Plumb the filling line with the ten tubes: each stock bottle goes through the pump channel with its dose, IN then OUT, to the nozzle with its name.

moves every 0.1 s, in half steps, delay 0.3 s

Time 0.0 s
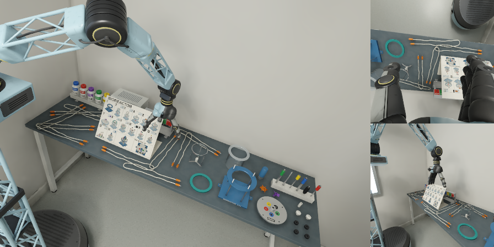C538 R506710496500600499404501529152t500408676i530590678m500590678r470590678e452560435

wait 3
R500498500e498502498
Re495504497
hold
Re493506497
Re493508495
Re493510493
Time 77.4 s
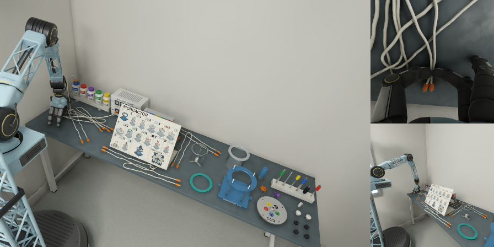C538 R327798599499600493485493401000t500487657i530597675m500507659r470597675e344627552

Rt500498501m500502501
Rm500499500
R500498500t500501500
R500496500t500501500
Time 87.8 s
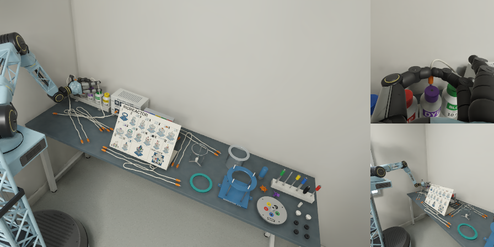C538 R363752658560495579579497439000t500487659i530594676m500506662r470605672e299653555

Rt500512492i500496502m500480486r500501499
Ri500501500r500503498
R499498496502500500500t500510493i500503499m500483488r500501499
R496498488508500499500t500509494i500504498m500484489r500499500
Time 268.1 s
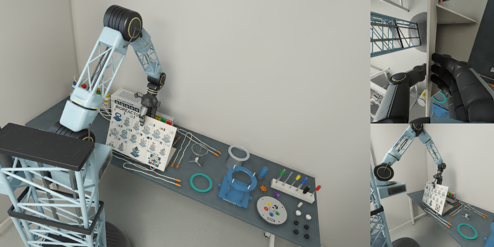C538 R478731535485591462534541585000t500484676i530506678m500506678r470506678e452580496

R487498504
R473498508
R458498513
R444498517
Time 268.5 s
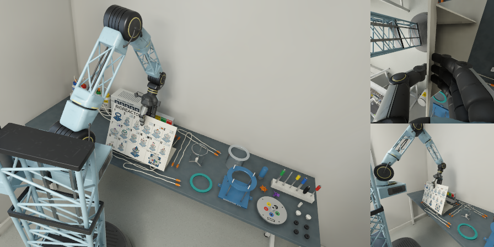C538 R478731535485591462533541585000t500484676i530506678m500506678r470506678e452580496

R429498522
R417498526
R411500527
R411500527
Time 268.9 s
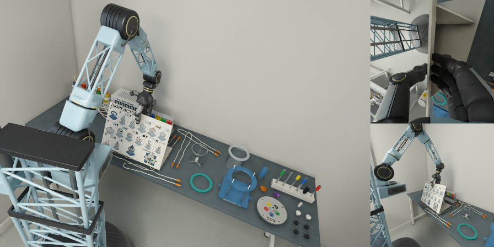C538 R472731537485591462533541585000t500484676i530506678m500506678r470506678e449580497

R411498527
R409498527
R409498527
R409500529
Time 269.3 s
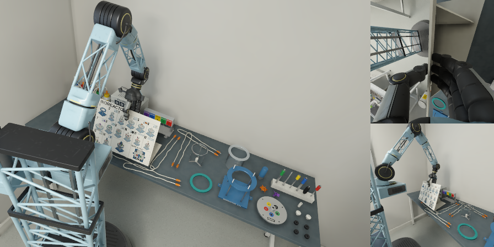C538 R452731543485591462534541585000t500484676i530506678m500506678r470506678e441579499

R409500529
R409498527
R409498527
R411500527
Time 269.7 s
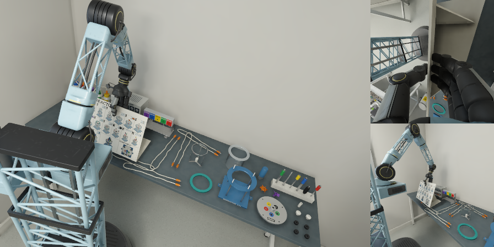C538 R432731549485591462533541585000t500484676i530506678m500506678r470506678e433580502

R411500527
R411498529
R409498527
R409500527
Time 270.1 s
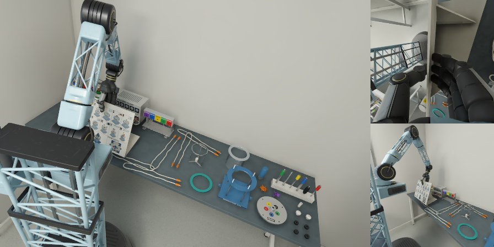C538 R415731554485591462533541585000t500484676i530506678m500506678r470506678e426582506

R409500527
R411498529
R411498527
R409500527
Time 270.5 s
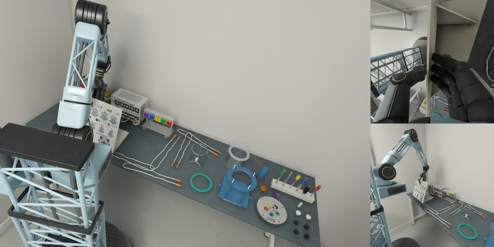C538 R393732561485591462533541585000t500484676i530506678m500506678r470506678e417585510

R409500527
R411500527
R411500529500500500500
R411504529
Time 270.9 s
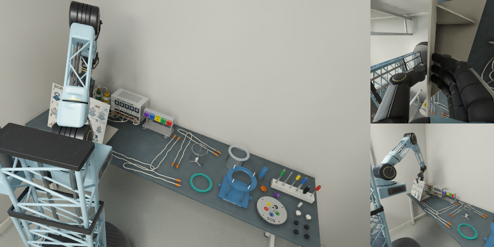C538 R374732567485591462533541585000t500484676i530506678m500506678r470506678e409589514

R417512528
R429522524
R446528519
R462530514
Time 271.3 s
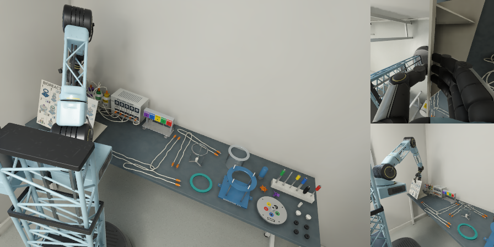C538 R354732573486591461533541585000t500484676i530506678m500506678r470506678e399595519

R479528507
R492522503
R502518512
R510516523
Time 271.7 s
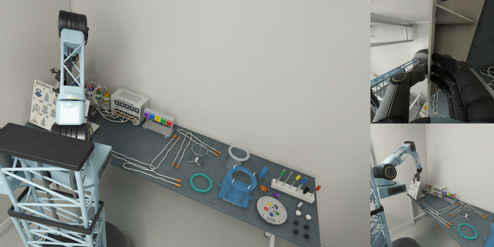C538 R342738578486591461533541585000t500484676i530506678m500506678r470506678e392603524

R512516526
R510512527
R507506515
hold
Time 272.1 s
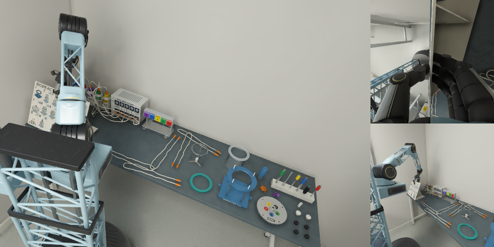C538 R341743581485591462533541585000t500484676i530506678m500506678r470506678e392607527

hold
R502504500i500495498m500494497r500495498
Rt500500501i500510503m500506503r500513505
Rt500474508i500542509m500529507r500542509
Rt500446508i500586499m500560507r500586499
Rt500439503i500602481m500577498r500601479
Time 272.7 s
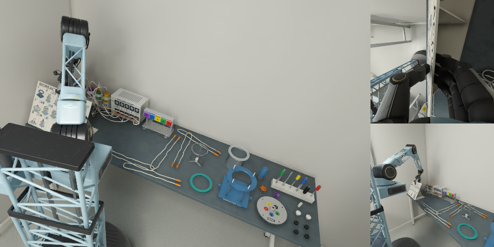C538 R343744584485591462533541585000t500484676i530505678m500505678r470505678e392610529

Rt500445494i500574476r500574475
Rt500467492m500533491
Rt500480493i500514490m500512495r500513490
Rt500489496i500511491r500510492
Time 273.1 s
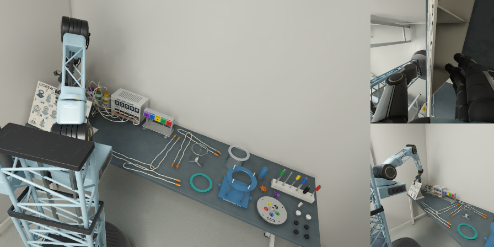C538 R343745584485591462533541585090t500444685i530580682m500557686r470581683e392610529

R500496502t500495497m500500499
R504480510t500502498m500495500
R509460519t500507499m500492500
R513442530t500509499m500490500
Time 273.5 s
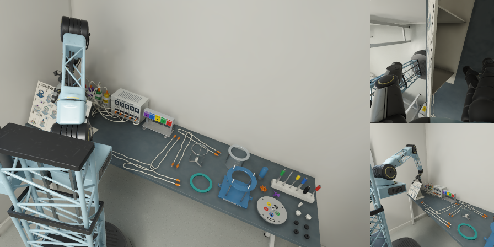C538 R343745584485591462533541585152t500412678i530618662m500589678r470618662e392610529

R520432537t500510500m500490500
R540434534502494502500t500509500m500489500
R566444522507488505500t500508500m500489500
R592468503510480509500t500506500m500489500
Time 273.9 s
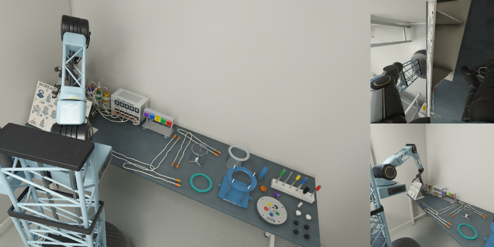C538 R344737588485591462533541585142t500416676i530625657m500582678r470625657e393608528

R607494487510476509500t500506500m500489500
R614508479511474508500t500507500m500489500
R614508479511474508500t500508500m500488500
R614506477511474508500t500508500m500488500
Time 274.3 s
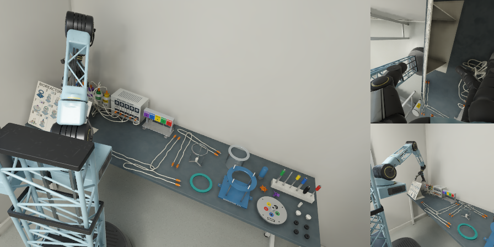C538 R357726593485592465525538589119t500426676i530625657m500568678r470625657e401601525

R614510479511474508500t500508500m500488500
R612516480511474508500t500509500m500488495e571478478
R612524478511474506500t500509499m500488489
R612530480511476504500t500510500m500489485
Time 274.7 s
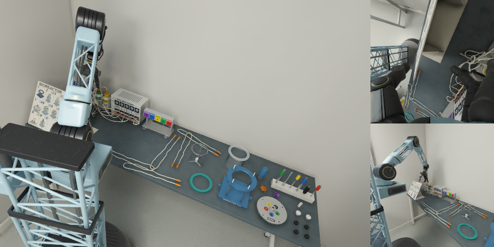C538 R382728588486594470504531595098t500433676i530625657m500555678r470625657e415594520

R610532480511476504500t500510499m500493489
R608532478513474506500t500509499m500497493
R610534478513474506500t500510494m500497496
R610534480511474504500t500511489
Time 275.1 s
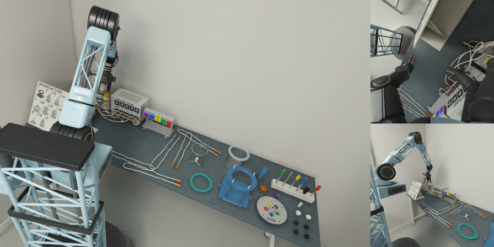C538 R406733584486596475484522596073t500443676i530625657m500538668r470625657e430590515

R608534480511474502500t500511485
R608534480511474502500t500510489m500499499
R610532480513474504500t500504499i500498502m500495498r500499501
R610534480512474502500t500496504i500500501m500501500r500500499
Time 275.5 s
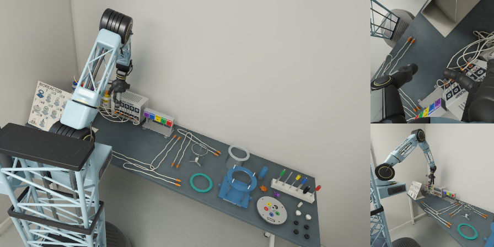C538 R430740579486597481465513593056t500455671i530625657m500534660r470625657e444590512

R610534478512476502500t500498499m500501501
R608534478512476502500t500501496m500501500r500501499
R610534480512474502500t500504498i500498502m500494498r500501499
R608534480512474500500t500500499i500501499m500501500r500504496
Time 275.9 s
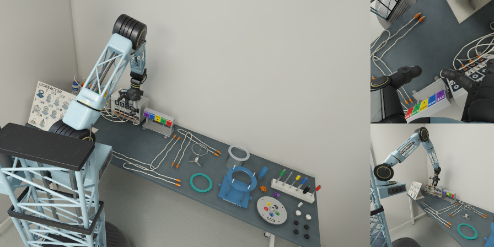C538 R453747575486598487447504584045t500463663i530624657m500531659r470624658e459593508

R608534480510474500500t500501498m500502501r500505496
R608534480512474500500
R610534480512474500500i500502498
R610534478512474500500r500501499
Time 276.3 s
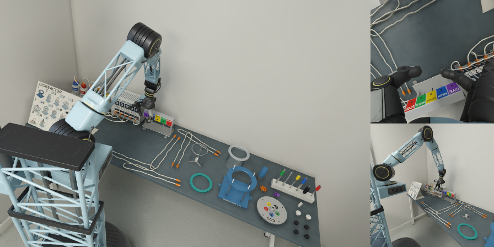C538 R474754571486599492433497574043t500464660i530623659m500530659r470621660e475598503

R608534478512474500500
R608534480512474498500
R606534481512476498500
R589538484510480498500
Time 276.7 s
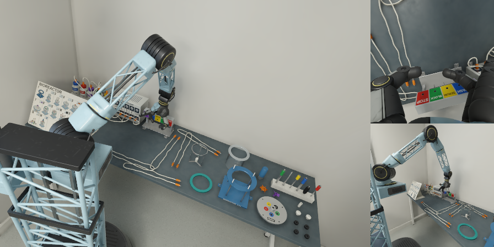C538 R497761567487599497420491559046t500464658i530623659m500533660r470625656e491605496

R569542487508484497500i500503497
R538546494506490497500
R512542498
R502526500
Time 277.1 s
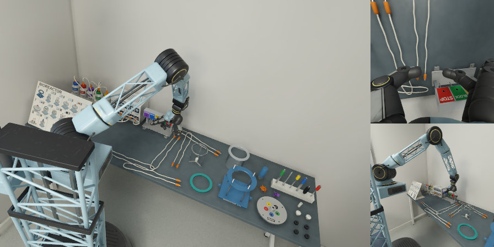C538 R522770562487599503409487540046t500464658i530623659m500533660r470625657e506615488

R500508500
hold
hold
R496520501498500498500
